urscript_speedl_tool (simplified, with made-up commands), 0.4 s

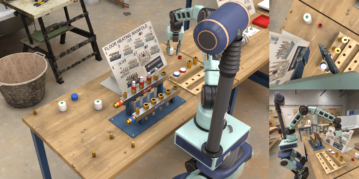R 234 1132 1805, 0 97 23, 100 0 -1, 41. Base. Camera 1253, 0 62 78, 100 0 0

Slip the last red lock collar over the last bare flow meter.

speedl(in_tool([0.160, 0.109, 0.168, 0.00, 0.04, 0.00]), a=5)
rq_move(180)
set_base([0.000, 0.000, 0.000])
